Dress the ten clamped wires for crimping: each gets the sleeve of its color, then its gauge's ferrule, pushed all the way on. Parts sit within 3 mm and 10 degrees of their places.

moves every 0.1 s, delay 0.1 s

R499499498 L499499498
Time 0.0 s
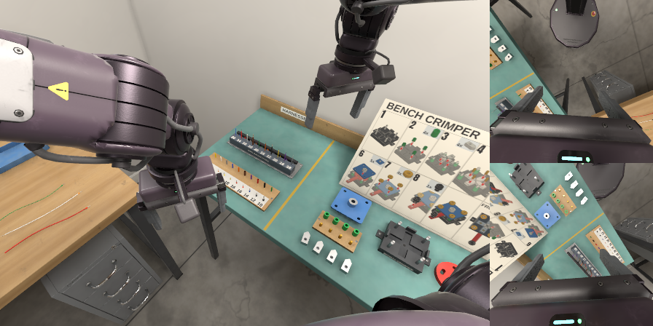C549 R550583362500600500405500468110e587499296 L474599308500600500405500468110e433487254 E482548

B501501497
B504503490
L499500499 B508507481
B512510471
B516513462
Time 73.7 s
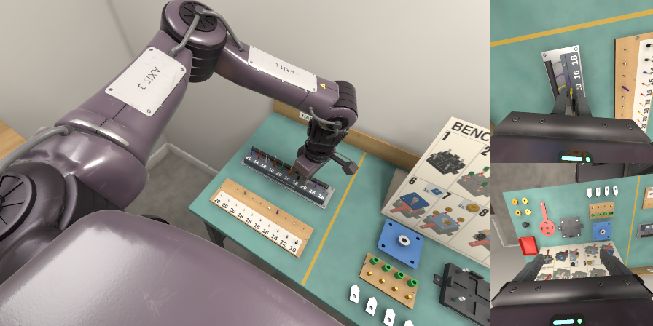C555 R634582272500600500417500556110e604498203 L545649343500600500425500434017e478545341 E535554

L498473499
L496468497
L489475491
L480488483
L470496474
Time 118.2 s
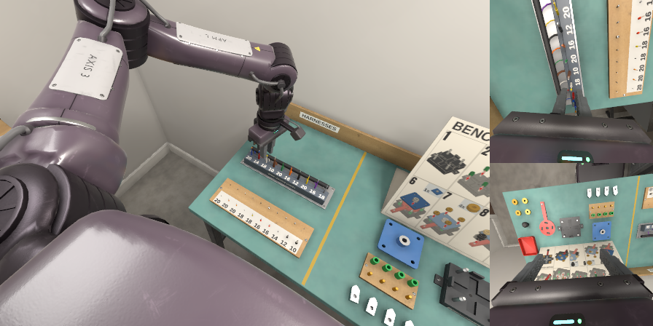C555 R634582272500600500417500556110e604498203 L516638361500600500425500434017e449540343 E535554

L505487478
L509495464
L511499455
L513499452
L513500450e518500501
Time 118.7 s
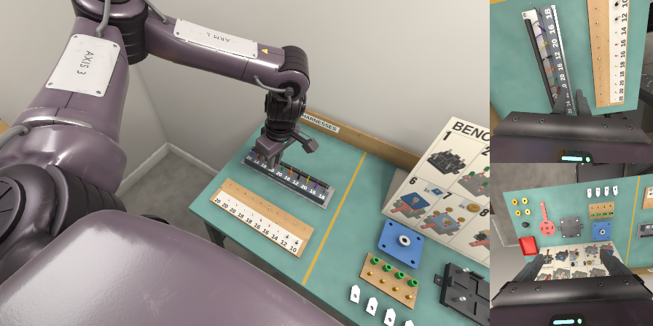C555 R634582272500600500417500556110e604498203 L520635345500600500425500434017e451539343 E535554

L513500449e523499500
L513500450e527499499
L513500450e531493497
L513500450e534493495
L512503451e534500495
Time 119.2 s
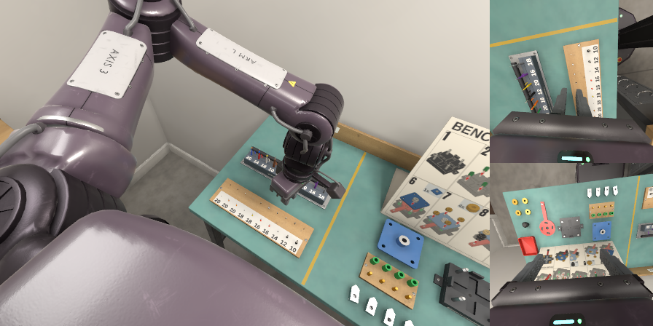C555 R634582273500600500417500556110e604498203 L528635318500600500425500434017e463538343 E535554

L510515457
L508528465
L504538479
L501540492e513530498
L499530499e504523499
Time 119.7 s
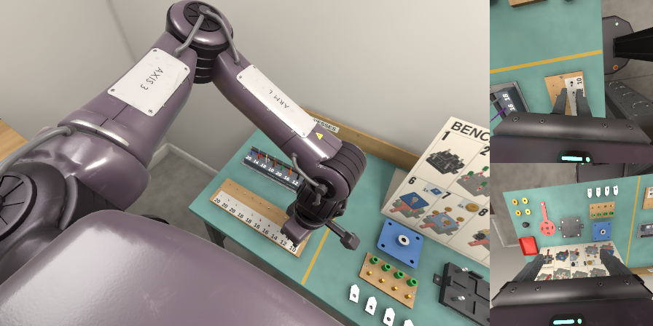C555 R634582273500600500417500556110e604498203 L533651301500600500425500434017e481548340 E535554

L498517500e501515499
L498508500e501507499
L499505499
hold
L499501500
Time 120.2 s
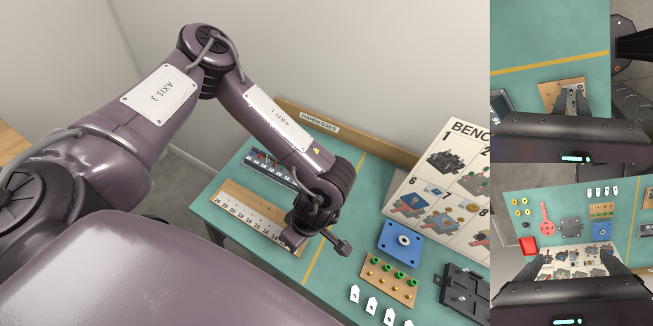C555 R634582273500600500417500556110e604498203 L533657300500600500425500434017e482552340 E535554

hold
hold
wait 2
L499499500500500500483
hold
hold
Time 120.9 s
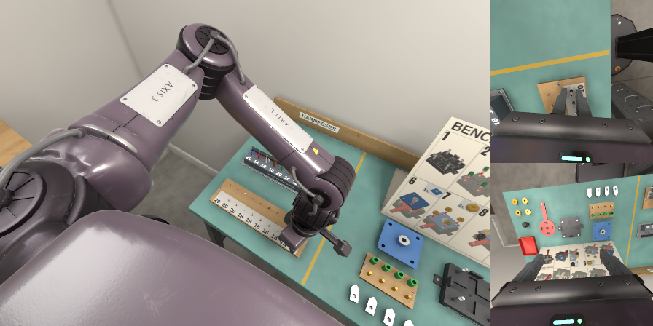C555 R634582273500600500417500556110e604498203 L533657301500600500425500434017e482552340 E535554

hold
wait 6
L498500500
hold
hold
L498496500
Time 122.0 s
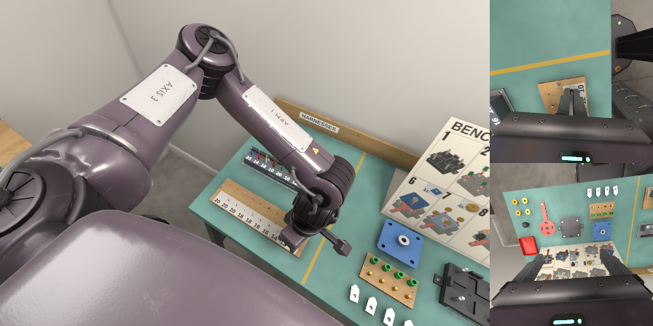C555 R634582273500600500417500556110e604498203 L533657301500600500425500434006e482552340 E535554

L498489500
L498475501
L498463503
L496457513
L494458525e478466503
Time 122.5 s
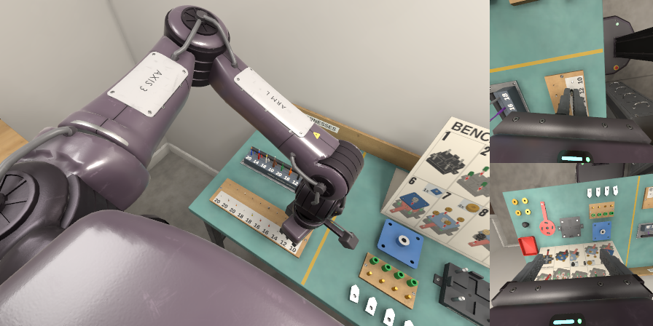C555 R634582273500600500417500556110e604498203 L533645302500600500425500434006e479547341 E535554

L491470538e474468502
L489484546e472480502
L489494549
L489498550
L489499550
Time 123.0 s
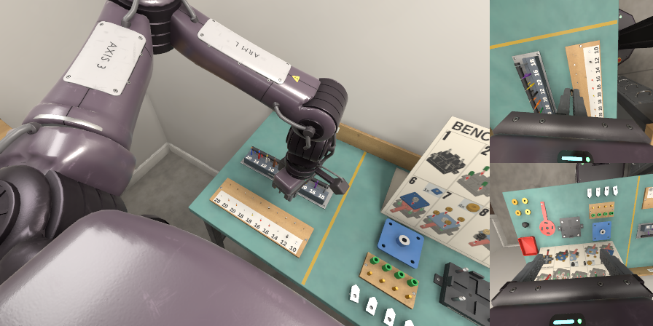C555 R634582273500600500417500556110e604498203 L528633327500600500425500434006e462534342 E535554

L489499550
L489500549
L489500548
L491500541
L493500531
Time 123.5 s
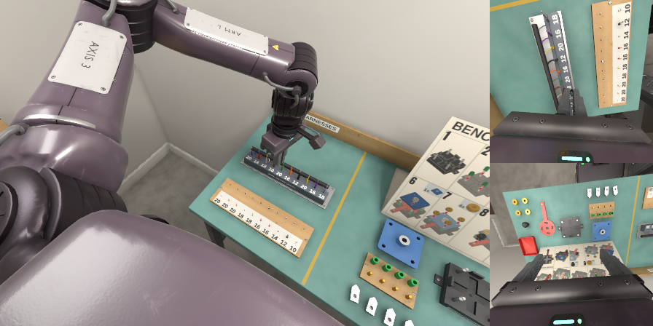C555 R634582272500600500417500556110e604498203 L522634354500600500425500434006e455534342 E535554

L496501517
L498502505
L499503500
L499504499
L499504499
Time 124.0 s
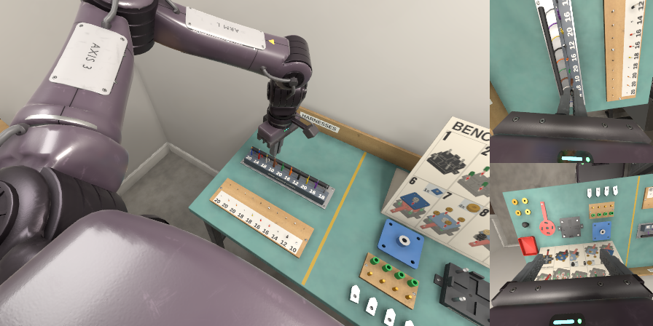C555 R634582272500600500417500556110e604498203 L521635358500600500425500434006e455535343 E535554

L499503499
L499502499
hold
L499499499
hold
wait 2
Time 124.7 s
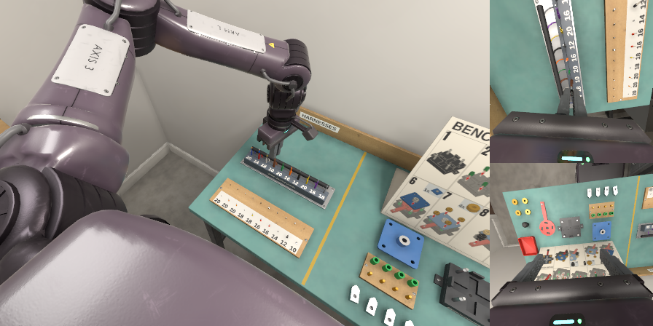C555 R634582272500600500417500556110e604498203 L521636358500600500425500434006e455535343 E535554

L499501499
L499503499
L499504499
L499504499
hold
hold
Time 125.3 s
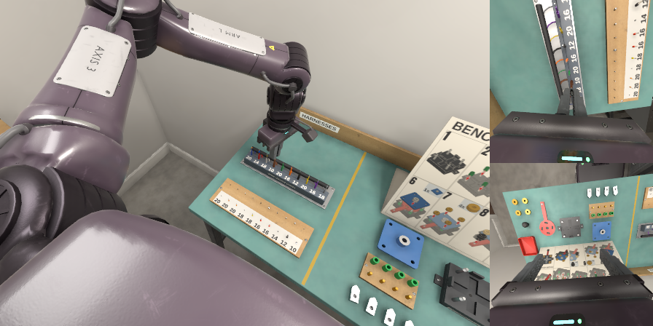C555 R634582272500600500417500556110e604498203 L521638358500600500425500434006e456536343 E535554

hold
L499505500
L499510500
L499510500
L499507499
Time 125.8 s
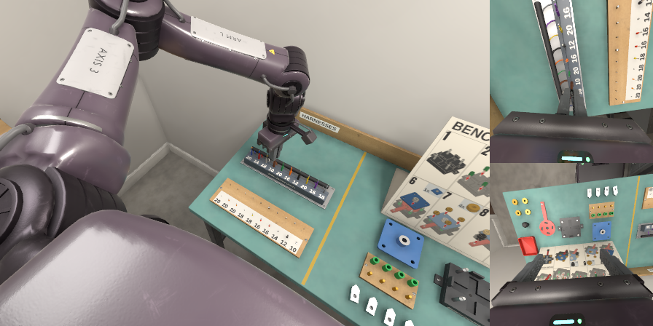C555 R634582272500600500417500556110e604498203 L521641358500600500425500434006e456538343 E535554

L499505499
L499504499
hold
L498503499500500500511
hold
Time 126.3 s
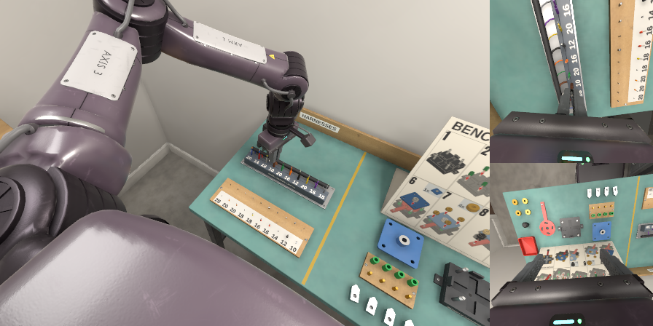C555 R634582273500600500417500556110e604498203 L522642359500600500425500434006e457538344 E535554

hold
hold
hold
L500499500
hold
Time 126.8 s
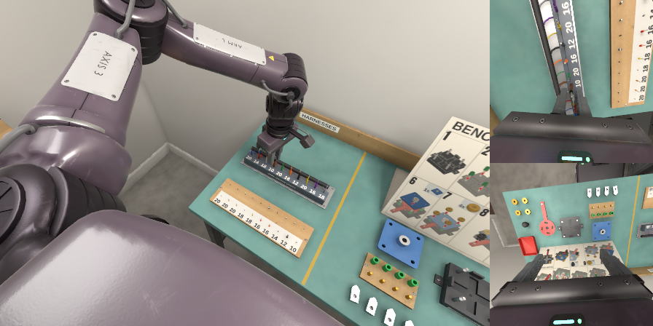C555 R634582273500600500417500556110e604498203 L521643358500600500425500434017e457539343 E535554

hold
hold
hold
L499493499
L498486499
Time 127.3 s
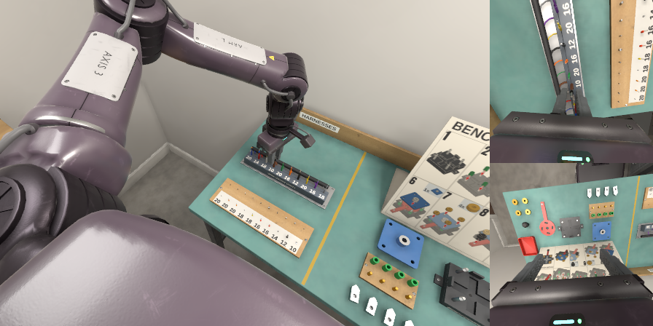C555 R634582272500600500417500556110e604498203 L521643358500600500425500434017e457538343 E535554

L497481498
L493481495
L483487487
L471496478
L461500471
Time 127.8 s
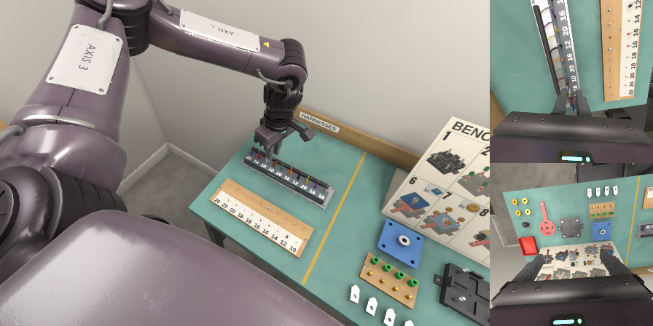C555 R634582272500600500417500556110e604498203 L516635354500600500425500434017e447535342 E535554

L457500468
L456500467
L457502467
L461513470
L467525474
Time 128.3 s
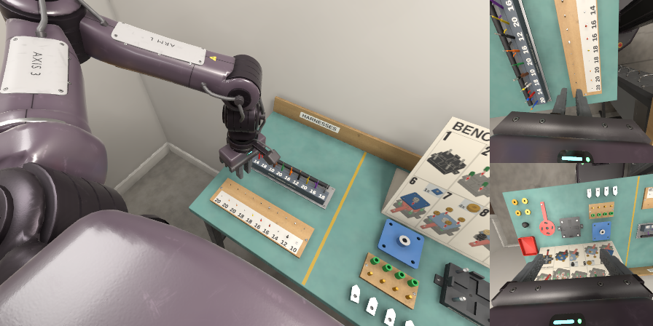C555 R634582273500600500417500556110e604498203 L496636339500600500425501434017e428538338 E535554

L479537484e489521497
L491543493e501527503
L497534498
L499519499
L500509499
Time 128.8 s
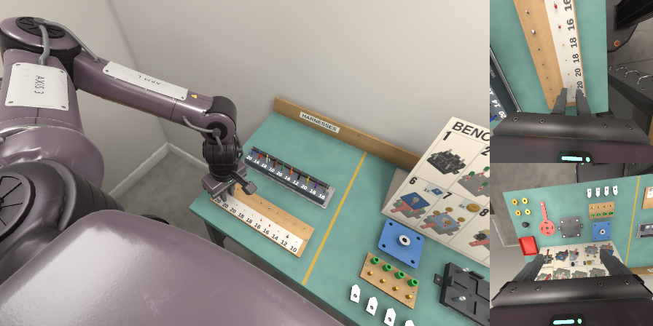C555 R634582273500600500417500556110e604498203 L487655331500600500425500434017e422549336 E535554

L500504498
L499502499
L499502500
hold
hold
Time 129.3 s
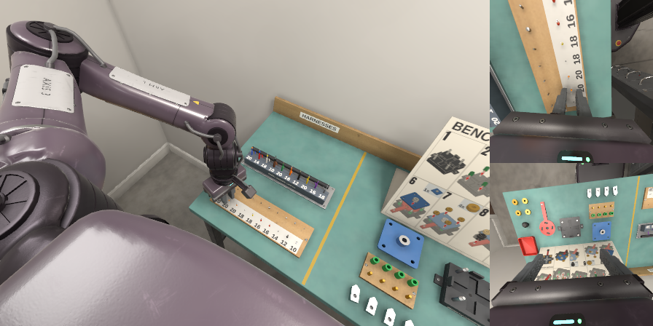C555 R634582273500600500417500556110e604498203 L487657332500600500425500434017e423550336 E535554

hold
hold
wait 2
L500499499
L500499498
hold
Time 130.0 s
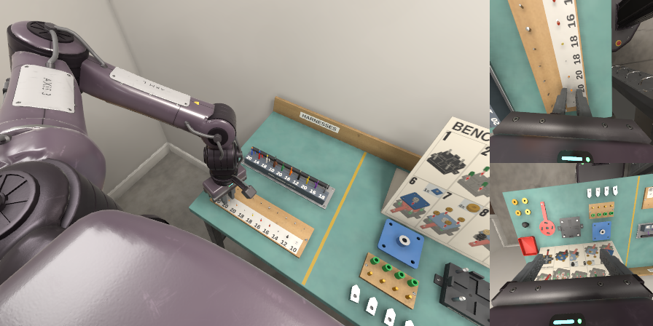C555 R634582273500600500417500556110e604498203 L487657331500600500425500434017e423550336 E535554

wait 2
L500500499500500500483
hold
L499499500
L499499500
hold
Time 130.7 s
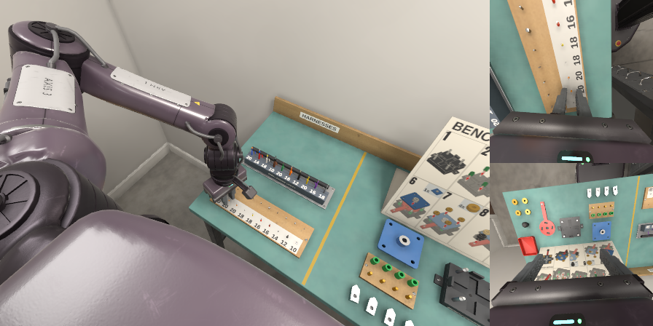C555 R634582273500600500417500556110e604498203 L487657331500600500425500434006e423550336 E535554

hold
hold
hold
L499495499
L500489499
L500476499
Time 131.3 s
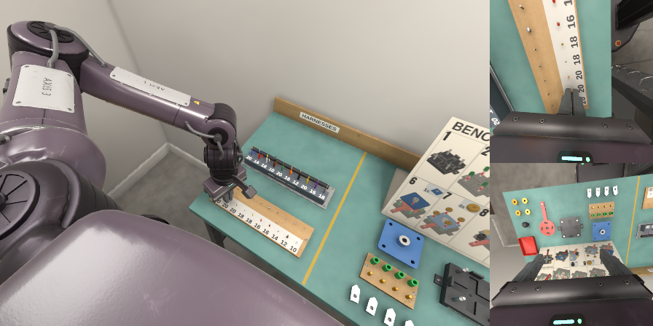C555 R634582273500600500417500556110e604498203 L487656331500600500425500434003e423550336 E535554

L502463501
L511458506
L521460511
L533472517
L541485522e542488516
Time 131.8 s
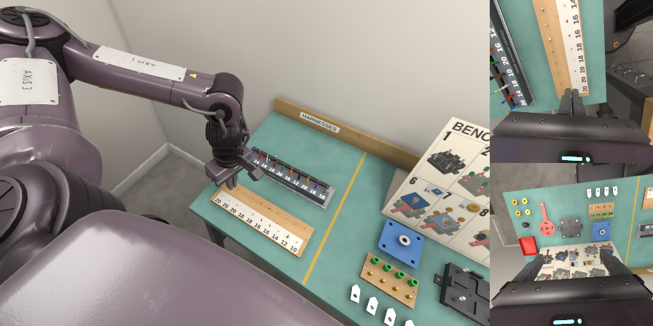C555 R634582273500600500417500556110e605498204 L494637335500600500425500434003e427543338 E535554

L544494524e548489514
L544498524e547493511
L543499523e546498508
L541499523
L534500519
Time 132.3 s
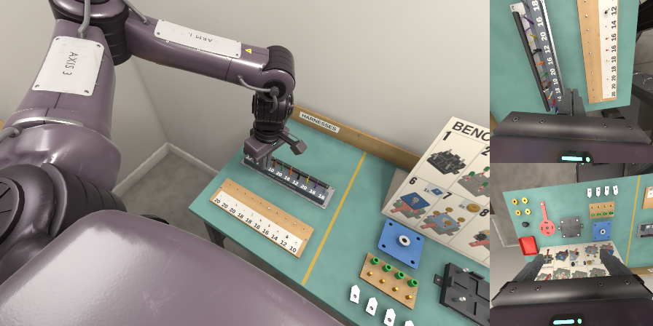C555 R634582273500600500417500556110e604498203 L515634347500600500425499434003e446539343 E535554

L527499514
L514502508
L504504503
L499505500
L498505499
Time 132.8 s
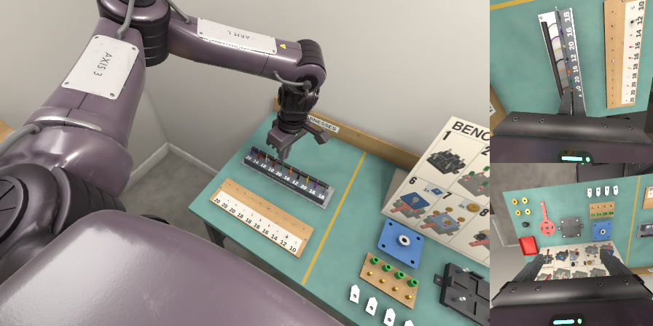C555 R634582272500600500417500556110e604498203 L527636354500600500425500434003e458540343 E535554

L499504499
L499503500
hold
hold
hold
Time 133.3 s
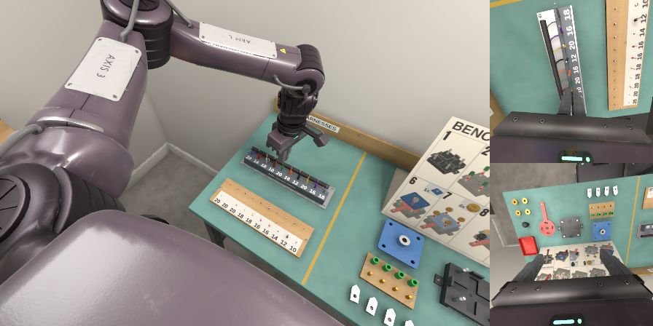C555 R634582272500600500417500556110e604498203 L527638354500600500425500434003e459541344 E535554

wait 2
L499501499
L499503499
L499504499
L499504499
hold
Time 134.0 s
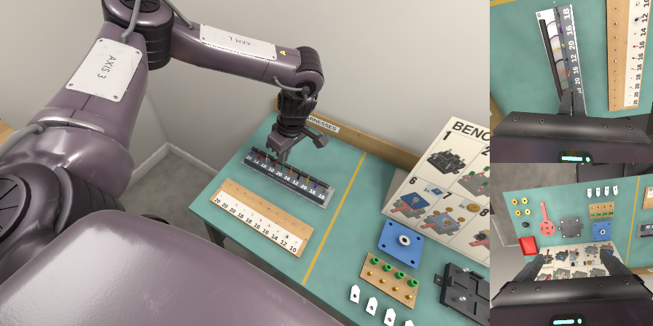C555 R634582272500600500417500556110e604498203 L527639354500600500425500434003e459542344 E535554

hold
hold
L499502500
L499504500
L499506499
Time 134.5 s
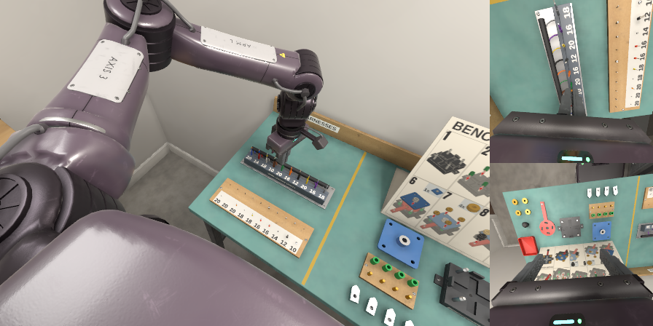C555 R634582272500600500417500556110e604498203 L527640355500600500425500434003e459542344 E535554

L499506499
L499505499
L499503499
L499503499
L499503499500500500514
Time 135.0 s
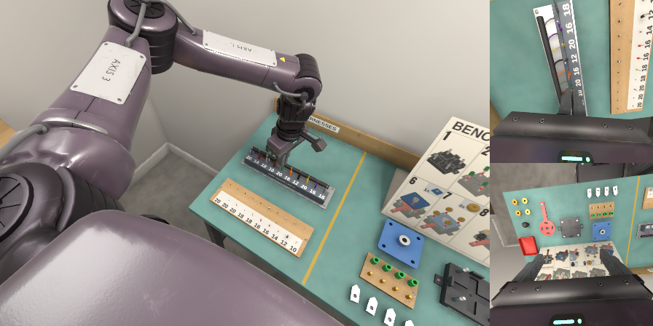C555 R634582273500600500417500556110e604498203 L527642355500600500425500434003e460543344 E535554

hold
hold
hold
hold
L499499499
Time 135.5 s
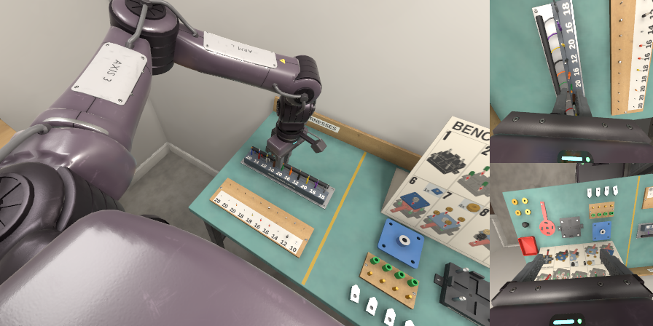C555 R634582273500600500417500556110e604498203 L527643355500600500425500434017e460544344 E535554

hold
hold
hold
hold
hold
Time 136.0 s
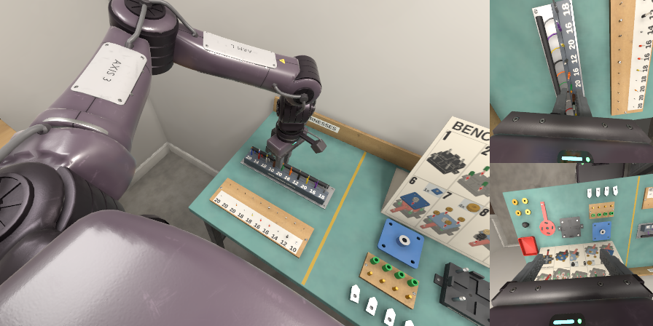C555 R634582272500600500417500556110e604498203 L527643354500600500425500434017e460544344 E535554

L499493499
L499486499
L497482496
L495481491
L490487479
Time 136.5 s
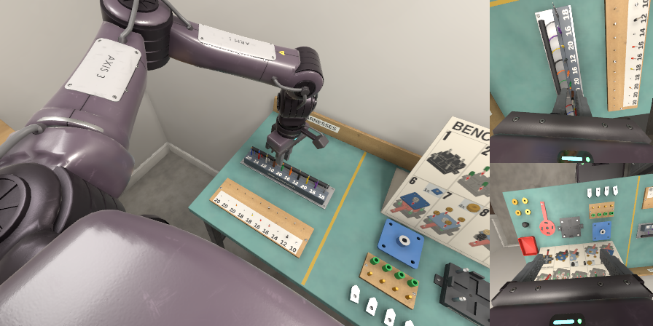C555 R634582272500600500417500556110e604498203 L527637353500600500425500434017e458541344 E535554

L484496466
L480499458e484499500
L478499454e489490498
L477501452e492490498
L478504453e492500500
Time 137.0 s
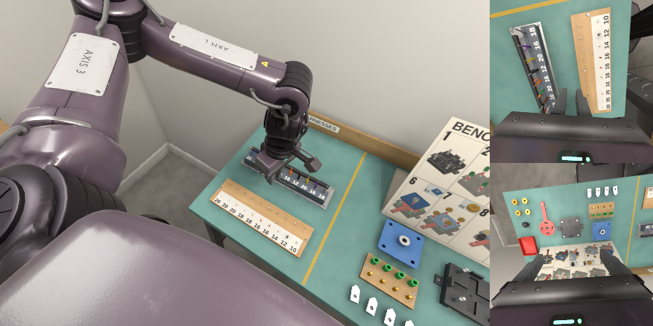C555 R634582272500600500417500556110e604498203 L517635330500600501425500434017e450537343 E535554

L481515459
L484528467
L490538480e506525503
L495541491e507528502
L498531497e507519501
